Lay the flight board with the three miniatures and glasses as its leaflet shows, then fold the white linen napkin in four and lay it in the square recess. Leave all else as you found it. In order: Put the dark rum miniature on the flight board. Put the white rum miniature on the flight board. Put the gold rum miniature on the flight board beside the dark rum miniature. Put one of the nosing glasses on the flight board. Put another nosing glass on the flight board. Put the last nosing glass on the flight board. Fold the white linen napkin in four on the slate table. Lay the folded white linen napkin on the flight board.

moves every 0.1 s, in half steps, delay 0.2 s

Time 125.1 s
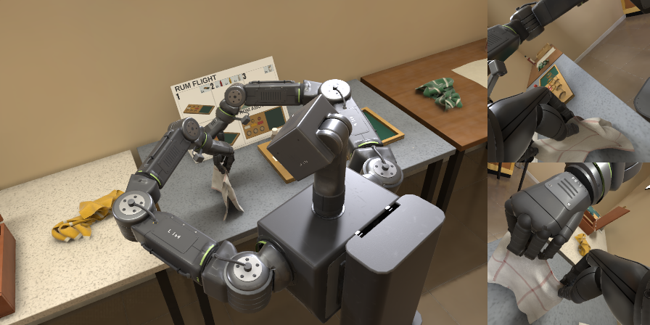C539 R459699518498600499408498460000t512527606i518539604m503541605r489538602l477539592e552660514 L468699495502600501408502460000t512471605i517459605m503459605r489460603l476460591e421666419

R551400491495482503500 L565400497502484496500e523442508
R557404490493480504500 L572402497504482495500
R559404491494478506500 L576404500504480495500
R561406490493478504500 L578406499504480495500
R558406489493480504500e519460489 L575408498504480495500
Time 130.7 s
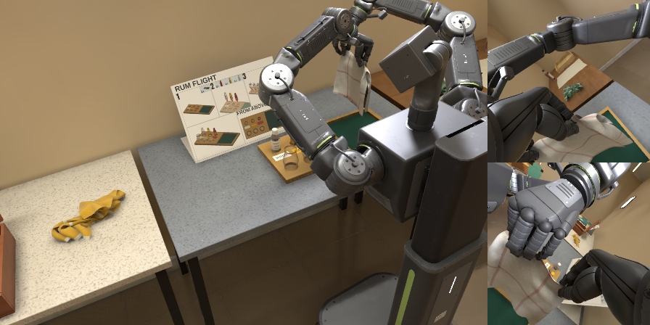C539 R576658590491599492411488455000t512527606i518539604m503541605r489538602l477539592e657638565 L587658567507600505411508456000t512471605i517459605m503459605r489461603l476460591e511638507

L497498495 B507463489
B506470491
B504478493
B503485495
B501492497
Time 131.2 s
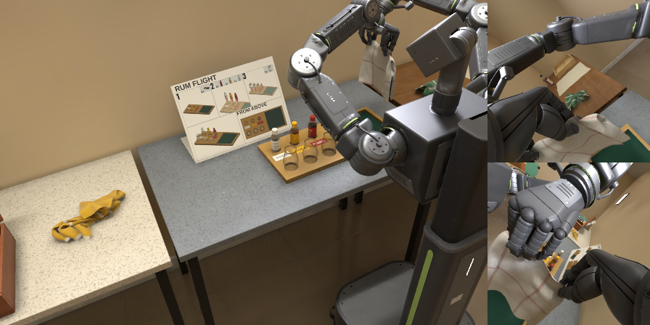C539 R600658604491599492409488460000t512527606i518539604m503541605r489538602l477539592e680638576 L610658581507600505409508460000t512471605i517459605m503459605r489461603l476460591e531638525

hold
hold
hold
hold
hold
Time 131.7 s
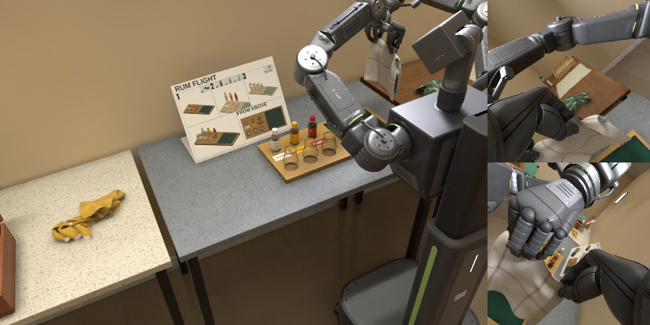C539 R604658606491599492409489460000t512527606i518539604m503541605r489538602l477539592e684638578 L614658583507600505408509461000t512471605i517459605m503459605r489461603l476460591e536638528

hold
hold
hold
hold
hold
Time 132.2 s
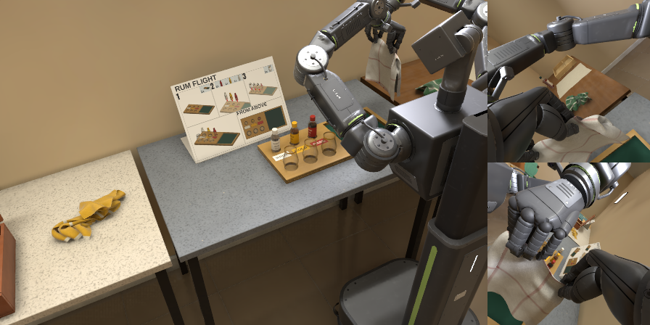C539 R605658607491599492409489460000t512527606i518539604m503541605r489538602l477539592e685638578 L615658584507600505408508461000t512471605i517459605m503459605r489461603l476460591e536638528

hold
hold
hold
hold
hold
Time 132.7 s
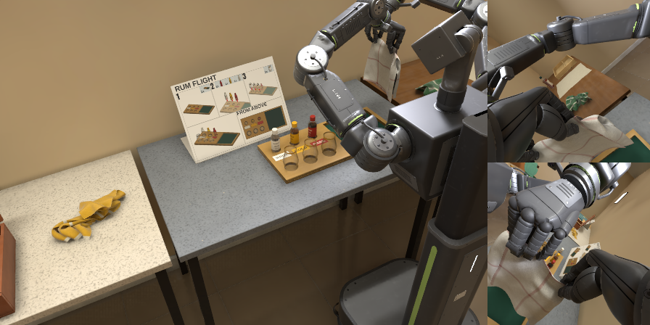C539 R604658607491599492409489460000t512527606i518539604m503541605r489538602l477539592e685638578 L615658584507600505408508461000t512471605i517459605m503459605r489461603l476460591e536638528

hold
hold
hold
hold
hold
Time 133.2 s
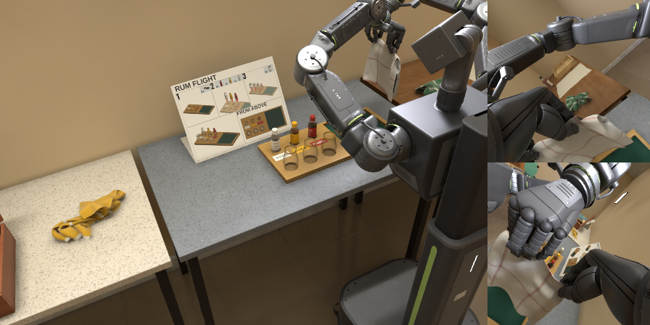C539 R604658606491599492409489460000t512527606i518539604m503541605r489538602l477539592e685638578 L615658584507600505408508461000t512471605i517459605m503459605r489461603l476460591e536638528

hold
hold
hold
hold
hold
